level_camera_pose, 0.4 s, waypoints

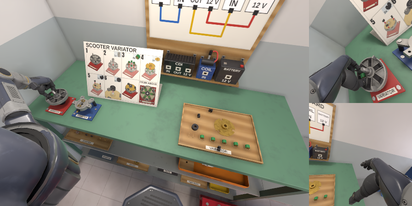R 484 292 89, 0 87 49, 69 -36 63, 96, tips 15 -12 123, 21 106 124, 4 106 125, -13 107 122, -28 104 102. L -556 547 497, -8 100 2, -22 0 -98, 8, tips 15 -30 124, 15 -63 126, 7 -45 63, -10 -42 56, -22 -42 51. Base. Head 18 52. Camera 1423, 0 78 62, 100 0 0
R621573272500587549569464563096t500500500i500500500m500500500r500500500l500500500 L361637374492600502478500402008t500500500i500500500m500500500r500500500l500500500 B500500500 E500500

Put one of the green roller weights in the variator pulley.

L361635374492600502478500402011t500503500i500497499m500502508r500502507l501503506
